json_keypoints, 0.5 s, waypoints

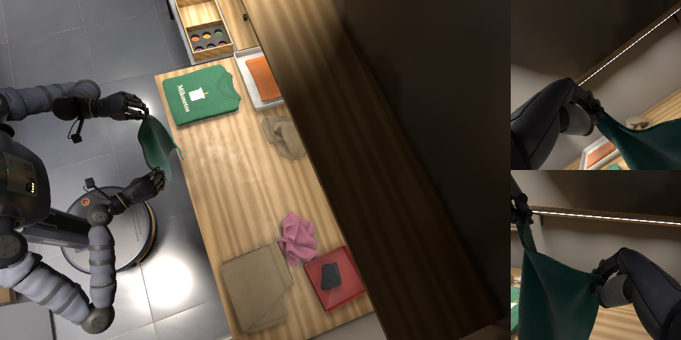R 496 -75 1126, 54 58 -61, 81 -14 58, 0, tips 15 45 121, 22 57 125, 4 57 124, -13 52 122, -27 54 110. L 516 82 1227, 69 -14 -71, -69 13 -71, 0, tips 16 -47 121, 22 -57 126, 4 -55 125, -12 -51 122, -28 -52 109. Base. Camera 648 -468 2136, 17 28 -95, 94 -32 7
{"right": {"points": [431.3, -144.6, 1200.2, 488.0, -74.1, 1120.7, 504.1, -76.8, 1132.3], "thumb": [14.7, 45.1, 121.1], "index": [21.7, 56.8, 124.9], "middle": [4.1, 56.9, 124.4], "ring": [-12.6, 52.2, 121.7], "little": [-27.5, 53.7, 109.6]}, "left": {"points": [432.3, 97.9, 1312.1, 508.6, 83.0, 1220.1, 522.5, 80.3, 1234.3], "thumb": [16.1, -47.3, 121.3], "index": [21.7, -57.5, 126.1], "middle": [3.6, -55.3, 124.6], "ring": [-12.4, -50.5, 121.7], "little": [-27.8, -52.2, 109.4]}, "base": [0.0, 0.0, 0.000]}

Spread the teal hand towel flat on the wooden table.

{"right": {"points": [431.2, -130.3, 1232.2, 495.9, -89.8, 1139.1, 511.1, -89.1, 1152.0], "thumb": [20.4, 75.1, 102.9], "index": [19.2, 35.8, 114.3], "middle": [4.7, 46.5, 119.5], "ring": [-12.6, 52.2, 121.8], "little": [-27.5, 53.6, 109.6]}, "left": {"points": [426.9, 119.5, 1277.5, 500.7, 105.2, 1183.4, 514.9, 102.4, 1197.1], "thumb": [21.1, -78.2, 101.1], "index": [19.5, -32.6, 114.7], "middle": [4.7, -45.2, 119.3], "ring": [-12.4, -50.4, 121.7]}, "base": [0.1, 0.0, 0.000]}
